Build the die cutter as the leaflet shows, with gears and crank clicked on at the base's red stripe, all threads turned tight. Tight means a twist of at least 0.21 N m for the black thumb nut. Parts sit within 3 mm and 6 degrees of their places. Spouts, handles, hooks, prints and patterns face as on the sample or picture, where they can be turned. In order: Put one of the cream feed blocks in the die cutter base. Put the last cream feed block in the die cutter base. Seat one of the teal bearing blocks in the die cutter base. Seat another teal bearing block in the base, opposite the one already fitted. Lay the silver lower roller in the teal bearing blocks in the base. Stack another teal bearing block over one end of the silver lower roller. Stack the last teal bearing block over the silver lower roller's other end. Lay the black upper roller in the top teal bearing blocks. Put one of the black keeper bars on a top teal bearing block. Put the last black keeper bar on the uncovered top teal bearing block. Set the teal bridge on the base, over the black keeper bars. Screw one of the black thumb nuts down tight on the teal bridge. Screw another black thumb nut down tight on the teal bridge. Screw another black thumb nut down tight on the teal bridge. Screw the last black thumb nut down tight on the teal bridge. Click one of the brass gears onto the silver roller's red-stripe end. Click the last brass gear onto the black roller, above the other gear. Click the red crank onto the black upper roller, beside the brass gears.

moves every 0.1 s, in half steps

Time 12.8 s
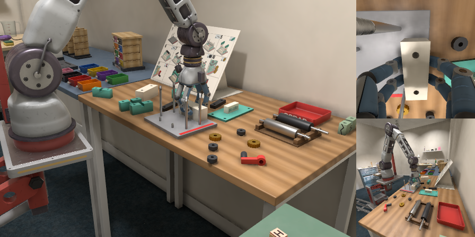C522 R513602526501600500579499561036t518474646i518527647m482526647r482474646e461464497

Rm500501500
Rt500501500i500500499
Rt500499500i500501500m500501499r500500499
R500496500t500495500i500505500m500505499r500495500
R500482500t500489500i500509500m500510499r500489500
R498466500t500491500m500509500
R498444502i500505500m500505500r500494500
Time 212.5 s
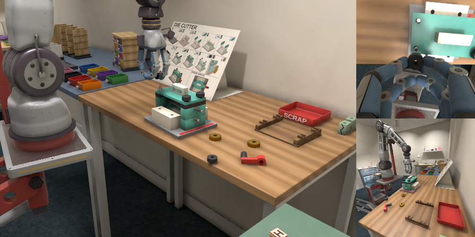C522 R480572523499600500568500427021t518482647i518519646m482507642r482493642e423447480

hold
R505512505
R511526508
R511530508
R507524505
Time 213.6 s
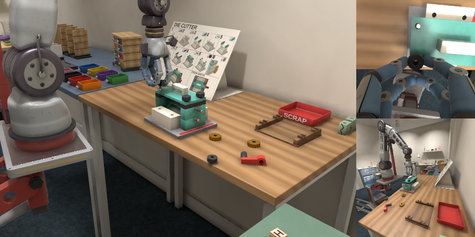C522 R482578524499600500568500427021t518482647i518519646m482507642r482493642e429448484

R500510500
R500510500
R500510500
R500510500
R500510500
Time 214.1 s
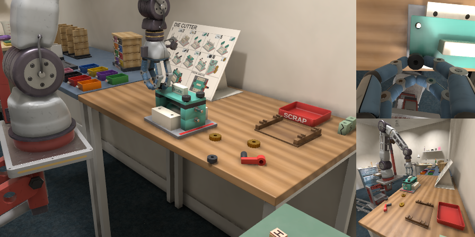C522 R482581524499600500568500427021t518482647i518519646m482507642r482493642e430449485

R500510500
hold
R500500500
hold
hold
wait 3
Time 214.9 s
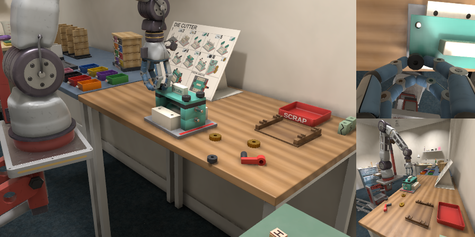C522 R482581524499600500568500427021t518482647i518519646m482507642r482493642e431449485

R499500504500518500500
R499500508500536500500
R496500510500550500500
R496500510500560500500
R498502512500566500500
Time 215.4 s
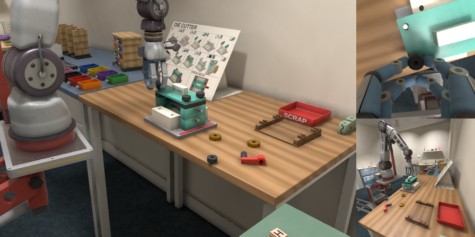C522 R481581526499600500533500406021t518483646i518519646m482507642r482493642e431449486

R500502512500562500500
R501500508500538500500
R501500504500514500500
hold
hold
R500500498t500508497i500487496m500498499r500502499
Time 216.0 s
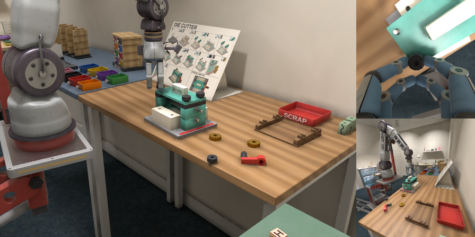C522 R481581527499600499510499400021t518483646i518520646m482507642r482493642e431449487

R496500497t500503499i500495499m500499500r500501500
R484502497t500500499i500501500m500501500r500499500
R473502494t500499500
R475502480i500501500m500501500r500499500
R491500470t500498500i500502500m500503500r500497500
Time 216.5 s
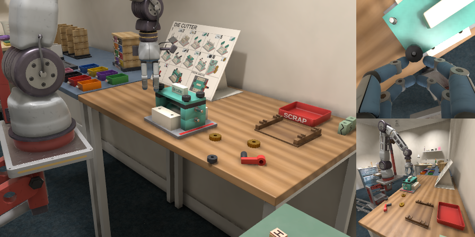C522 R477582525499600499510500401023t518482646i518521646m482508642r482492642e428448485

R516500486t500496500i500505500m500511502r500489502
R538500506t500497500i500503500m500511503r500489503
R554500506t501499500i500501500
R557500501t502504499i500499500
R530502525t502507498
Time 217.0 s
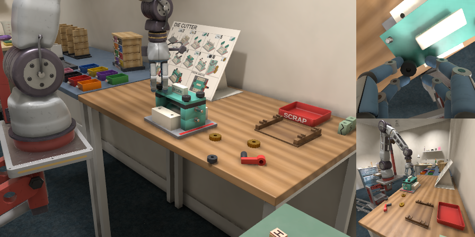C522 R486582524499600500511500401034t518474647i518524647m482519645r482481645e433450486

R504502553r500499500
R480500537t500501500
R459500504m500499500r500498500
R448500496
R446500498i500494499
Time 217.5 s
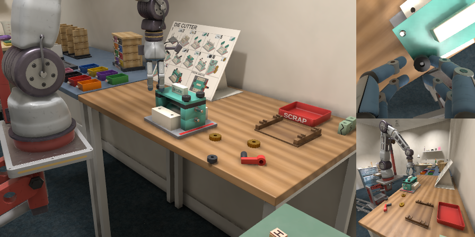C522 R480582529500600499510499401037t519477647i518530648m482520646r482480645e431449488

R468500475i500491498m500501500
R498500449i500492498m500501500
R524500463i500498500r500499501
R541500496i500501501m500502501
R554500506r500499501
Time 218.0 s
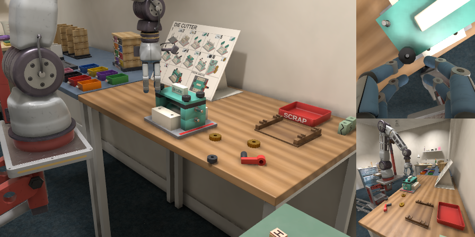C522 R480582524499600500511500401034t517472648i518522647m482521646r482478646e429449485

R554502503i500501500
R530502525t501508498
R502500553t500504499
R478500537t500501500
R459500504t500499500
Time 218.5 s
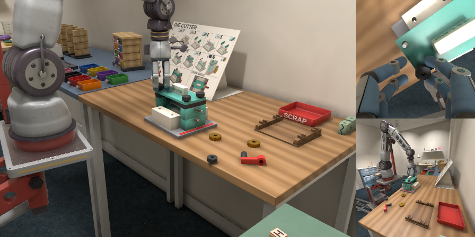C522 R485582530499600499510499401029t519478646i518523647m482524647r482478647e434451489

R448500496
R446500498t500499500i500494499
R470500473i500491498
R496500447i500492499
R524500465i500498500r500499500
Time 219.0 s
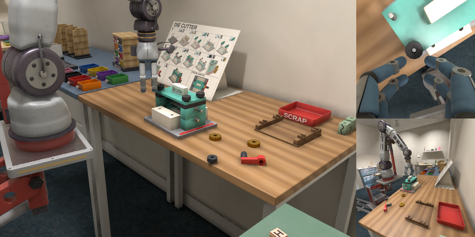C522 R476582524500600500510500401029t519477646i518522646m482523647r482478647e427448484

R541500498
R554500506i500501500
R555500501t501505499
R530502525t501507499i500501500
R502502553
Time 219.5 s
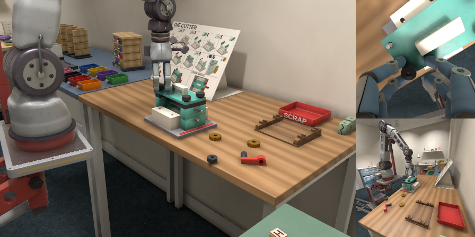C522 R487582526499600500510500401030t519477647i518523647m482523647r482477647e434450487

R476500537t500501500
R459500504t500499500
R448500496
R445500503i500494499
R467500507i500491498
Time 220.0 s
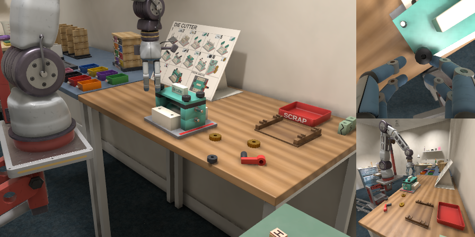C522 R477582530500600499510499401036t519477647i518529648m482523647r482477647e429449487

R489500504i500491498
R498500500i500498500
hold
hold
Ri500501500
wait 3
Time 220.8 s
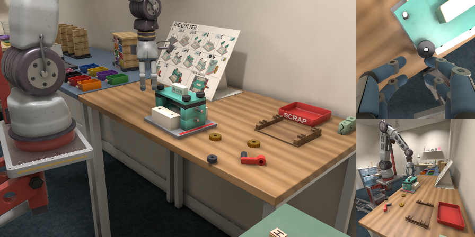C522 R475582530499600500510500401030t519477647i518523647m482523647r482477647e428449487

R503500466
R510500439
R527500460
R543500499
R554500506
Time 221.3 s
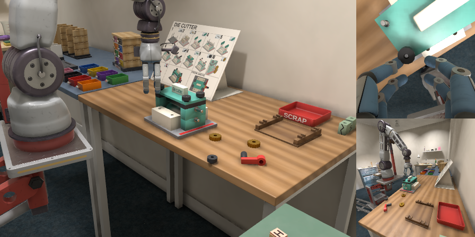C522 R480582524499600500511500401036t518471648i518523647m482523647r482477647e429449485

R554502503t501507499
R530502527t501509498
R504500553t500506499
R476500537t500501500
R457500503t500499500
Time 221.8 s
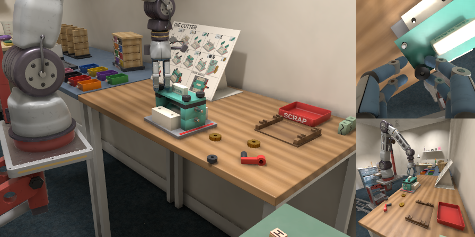C522 R485582530499600499510499401028t519479646i518523647m482524647r482477647e434451489

R448498496t500498500
R448500498i500495499
R470500473i500492498
R498500447i500493499
R524500463i500498500
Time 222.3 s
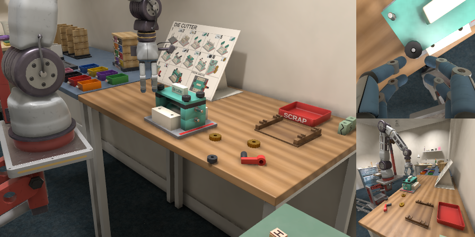C522 R476582524500600500510500401029t519477646i518523646m482523647r482477647e427448484

R541500498
R554500506i500501500
R555502501t501506499
R530502525t501509499
R504500553
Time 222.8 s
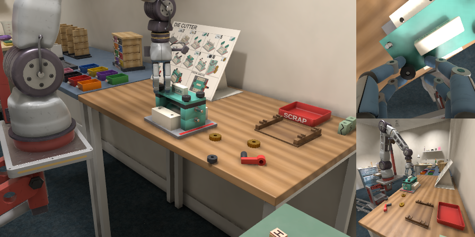C522 R487582525499600500510500401030t519477647i518523646m482523647r482477647e434450487

R478500539t500501500
R457500503t499499500
R448500496t499498500
R448500498t500499500
R470500473i500492499
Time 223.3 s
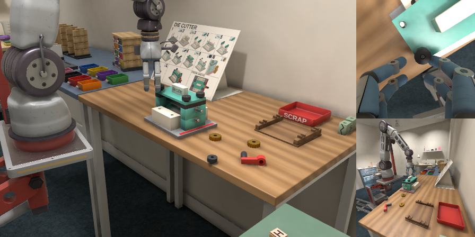C522 R477582529500600499510499401035t518477647i518528647m482523647r482477647e429449487

R496500447i500492499
R524500465i500498500
R543500499
R554500506
R555500501t501506499i500501500
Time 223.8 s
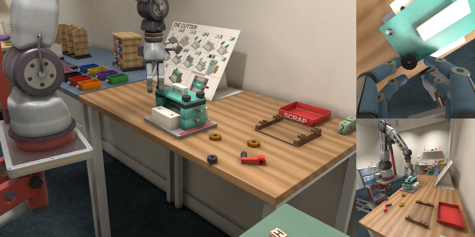C522 R483582524499600500511500401035t518471648i518522647m482523647r482477647e431449485

R530500525t501508498
R504502553t500505499
R478500537t500501500
R457500503t500499500
R448500496
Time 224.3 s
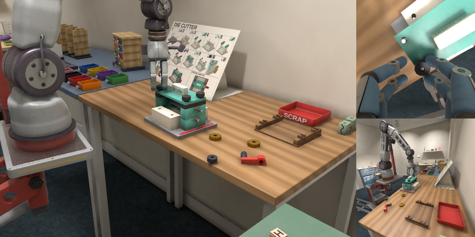C522 R483582530500600499510500401033t519478646i518527648m482523647r482477647e432450488

R447502500t500499500
R471500489i500492498
R500498476500494500500i500493498
R524500475500464500500i500498500
R537502486500432500500
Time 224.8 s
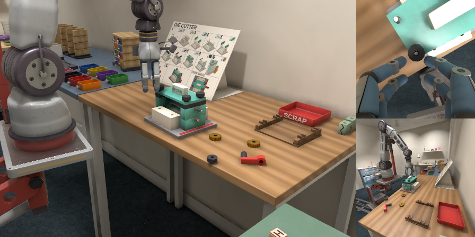C522 R478582526500600500521500402029t519477646i518522646m482523647r482477647e429449485

R530502489500418500500i500501501
R514500490500420500500
R505498493500450500500
R502500498500482500500
hold
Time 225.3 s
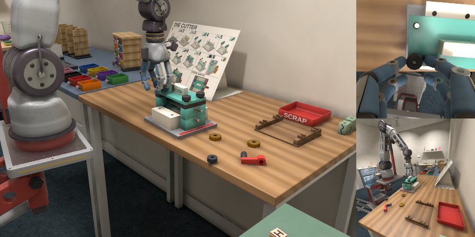C522 R482582524499600500568500427030t519477646i518523647m482523647r482477647e431449485

hold
R498500502500504500500t500501500i500497500m500498500r500502500
R498500502500508500500t500504500i500494500m500494500r500505500
R498500502500514500500t500504500
R498500502500524500500t500504500i500494500m500494500r500505500
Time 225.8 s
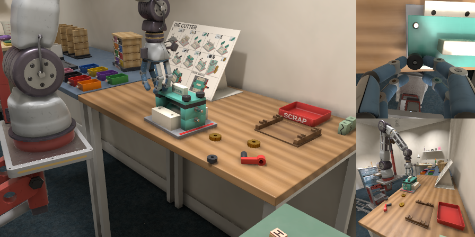C522 R482582524499600500563500423024t519480647i518519647m482519647r482480647e431449486

R497500506500542500500t500499500i500499500m500495500r500505500
R496500510500558500500t500501500i500497499m500498500r500501500
R496500510500566500500t500515494i500479490m500482491r500518492
R496500510500566500500t500527487i500462479m500466480r500533481
R498500510500566500500t500531484i500458474m500465477r500535478
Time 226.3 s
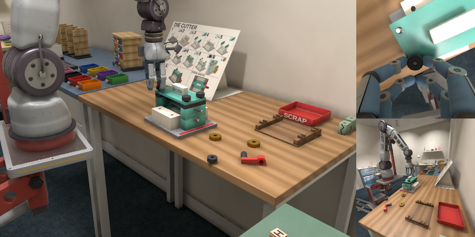C522 R481582526500600500517500402021t519481646i518518647m482504642r482494642e431449486

R498500510500568500500t500531483i500456472m500471480r500529480
R498498510500568500500t500530484m500473481r500528481
R498498510500568500500t500528485i500458474m500474482r500527482
R500498510500568500500t500527486i500459475m500475483r500526483
R502498511500562500500
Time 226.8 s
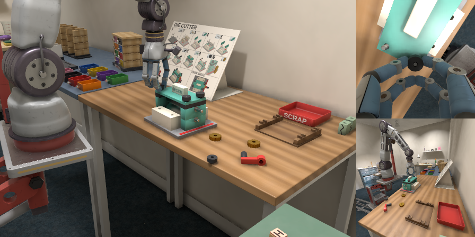C522 R482582529500600499456499410019t519482646i518517646m482504641r482494642e432450488

R501498506500538500500
R499498504500514500500t500526487i500460476m500476484r500525484
hold
hold
R496496501500486500500t500520491i500468484m500481489r500519489
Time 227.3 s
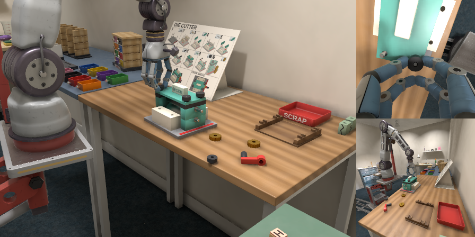C522 R482582529500600499441499419019t519482646i518517646m482504641r482494642e432450488

R494494499500468500500t500507498i500488496m500493497r500507497
R493488493500436500500t499500500i500500501m500500501r500500501
R494484487500404500500t499500500i500500499m500501500r500499500
R497488483500388500500t499500499i500500499
R501498484500386500500t500500499i500500499m500500499r500500499
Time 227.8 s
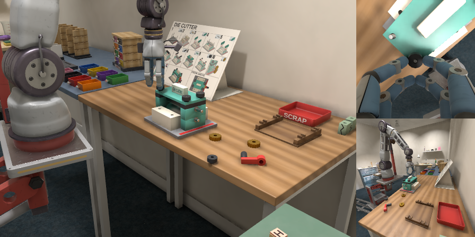C522 R481580527500600499503499400024t519480646i518520647m482506643r482492643e430449486

R504508485500386500500t500497499i500502499m500502499r500498499
R506514485500394500500t500496500i500503500m500503500
R504512490500434502500i500503500m500502500r500498500
R501504496i500502500m500507502r500493502
R502500500500496500500t500500501m500511504r500491504
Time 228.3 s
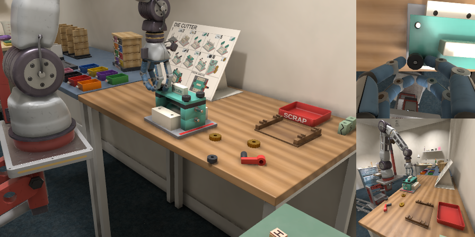C522 R482582524499600499568500427030t519477646i518523647m482509642r482489642e431449486

Rt500501501m500512504r500490504
R500500500m500509503
Ri500498500m500501501r500499501
R500500500500504500500t500504500i500495500m500496500r500504500
R500500502500508500500t500505500r500504500
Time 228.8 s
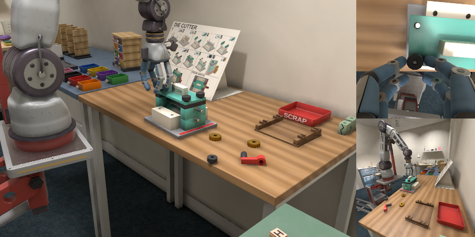C522 R482582524499600500567500426027t519478647i518522647m482519646r482481646e431449486

R498500502500514500500t500505500i500495500m500496500r500504500
R498500502500524500500t500501500i500499500m500500501r500501500
R497500506500542500500t500513495i500481493m500483493r500517493
R496500510500558500500t500526487i500465481m500467481r500533481
R496500510500566500500t500533482i500457472m500461473r500538474
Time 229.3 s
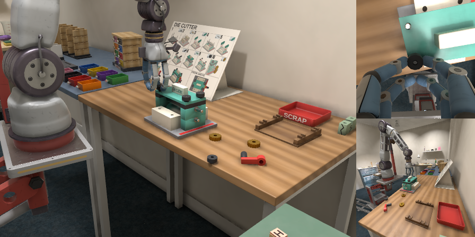C522 R481582525499600500542500409020t518482646i518518646m482505642r482494642e431449486

R498500510500568500500t501529484i500459475m500472481r500527482
R498498510500568500500i500460476m500473482r500527483
R500498510500564500500t501529485i500461477m500474483r500526484
R501498508500550500500t501528486m500474484
R501498504500534498500r500526484
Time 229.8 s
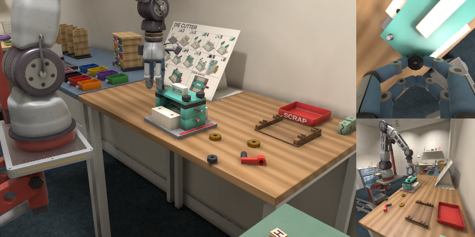C522 R481582528499600500486499401019t518483646i518518646m482505642r482495641e432450487

R502498502500526498500i500461478m500475484r500525485
R502498502500524500500
R502498502500524500500t501527487i499463479m500475485r500524485
R502498502500524500500t501526487m500476485
R500500500500498500500i499463480r500523486
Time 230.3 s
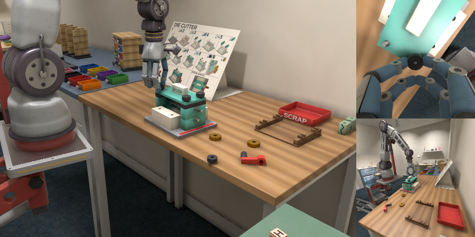C522 R481582529499600500465499406019t517482646i518518646m482505642r482495642e432450488

Ri499463480
Ri499463480
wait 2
R500498500t501521491i499470485m500480489r500519489
Rt500508497i500488496m500492496r500508496
Rt500499500i500500501m500500501r500500501
R500498500i500501500m500501500r500499500
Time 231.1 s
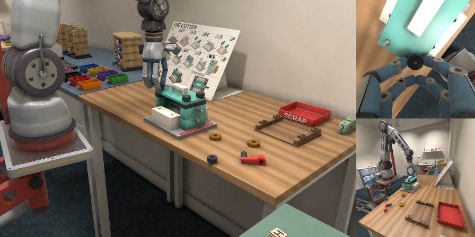C522 R481582528499600500470499405023t517481646i518519647m482506643r482494643e432450488

R500498500
R500494500t500500499i500500499m500500499r500500499
R500480500t500498499i500501499m500502499r500498499
R501464496t501493500i500506499m500509501r500491501
R508446485t501490500i500510500m500517503r500483503
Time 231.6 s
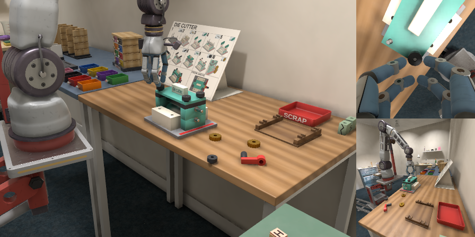C522 R482576528499600500470500405031t518476646i518523646m482512643r482488643e429449485

R515436472500496500500t501490501i500510501m500519504r500481504
R517452466500482500500t500495501i500505501m500515503r500485503
R519476467500466500500t500499500i500502500
R519494469498448500500t500501500m500504500
R517500468498438500500r500498500
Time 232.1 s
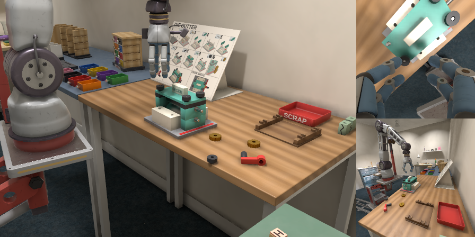C522 R487568519500600500500500400045t518469646i518530646m482529647r482471646e424447479

R522508465500434500500
R527514456500434500500m500501500
R530516450500434500500
R531518446500432500500
R531518444498432500500
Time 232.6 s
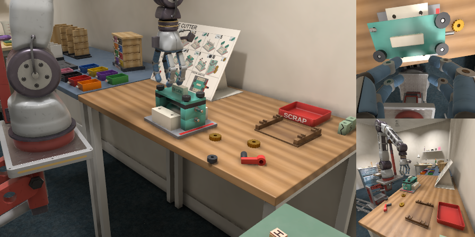C522 R494572506499600500558501418045t518470647i518530646m482530646r482470646e428447477

R531518444498432500500
R533516446500432498500
R533518446500434498500
R531518446498434500500
R533518446498432500500
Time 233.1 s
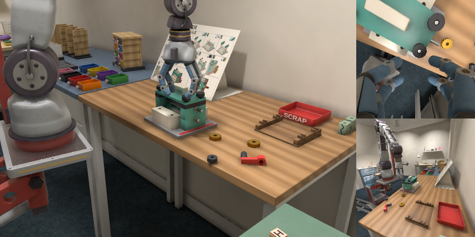C522 R503576492499600500595501468045t518470647i518530646m482530646r482470646e435449475

R533518444500432500500
R531518444500432500500
R531516446498434500500
R531516446498434500500
R531518446498432500500
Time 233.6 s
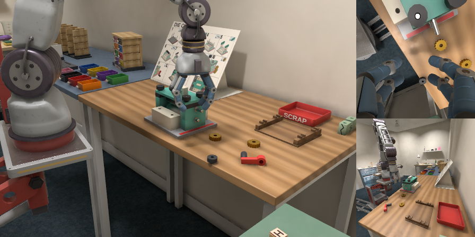C522 R511581477499600500596501529045t518470647i518530646m482530646r482470646e443451471

R533518446500432500500
R533518446500432500500
R531518444500434500500
R531516444498434500500
R531516446498432500500
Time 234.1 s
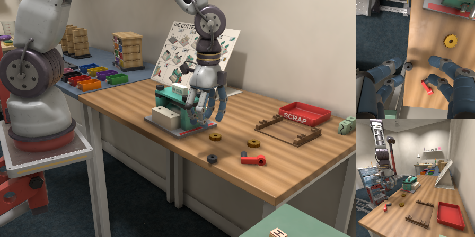C522 R520586462499600500560501580045t518470647i518530646m482530646r482470646e453455466

R530516450500432500500
R528518454500436500500
R522522461498448498500
R517528468498464498500
R511532481500480500500
